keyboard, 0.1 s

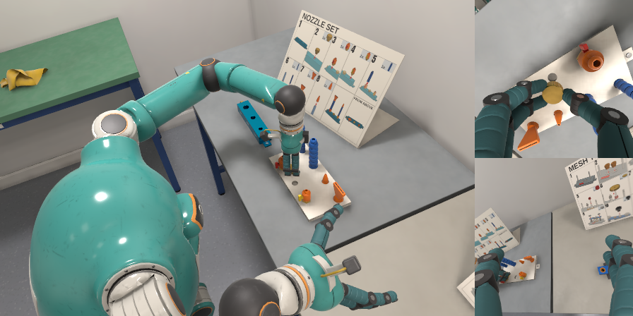R 112 556 299, 69 50 53, 34 42 -84, 126, tips 0 -75 146, 12 74 147, -12 74 147. L 45 800 711, 0 100 0, 23 0 97, 17, tips 0 18 145, 12 -16 146, -12 -15 146. Base. Camera 885, -10 72 69, 99 14 0

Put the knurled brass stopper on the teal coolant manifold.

L> a7 r7 w19 x14
